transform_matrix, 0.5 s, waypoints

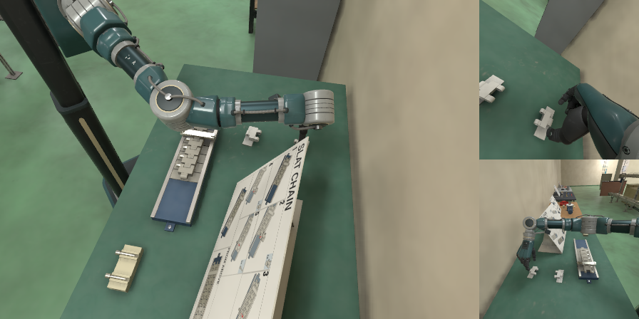R 442 -628 980, 0 0 -100, 82 57 0, 37, tips 15 11 125, 15 82 125, 6 44 74, -10 40 66, -21 39 60. Base. Camera -43 -975 1611, 34 48 -81, 83 -56 2
matrix: -0.568 0.823 0.000 0.442 0.823 0.568 -0.003 -0.628 -0.002 -0.002 -1.000 0.980; gripper: 0.037; thumb: 0.015 0.011 0.125; index: 0.015 0.082 0.125; middle: 0.006 0.044 0.074; ring: -0.010 0.040 0.066; little: -0.021 0.039 0.060
base: 0.000 0.000 0.000

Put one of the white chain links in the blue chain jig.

matrix: -0.571 0.821 0.001 0.444 0.821 0.571 -0.008 -0.630 -0.007 -0.004 -1.000 0.955; index: 0.015 0.083 0.125; little: -0.022 0.039 0.060
